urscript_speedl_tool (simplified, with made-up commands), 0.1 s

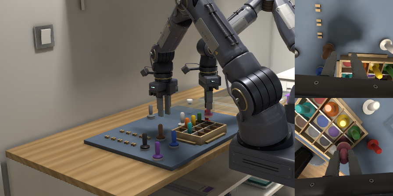R 216 456 1594, 0 100 0, -14 0 99, 16. L 46 466 1559, 0 100 0, 69 0 72, 28. Base. Camera 575, -1 25 97, 100 4 0

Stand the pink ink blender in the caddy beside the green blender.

right: speedl(in_tool([0.004, -0.002, 0.125, 0.00, 0.00, 0.00]), a=5)
right: rq_move(232)
left: speedl(in_tool([-0.053, -0.133, 0.018, 0.00, 0.00, 0.00]), a=5)
left: rq_move(190)
set_base([0.000, 0.000, 0.00])
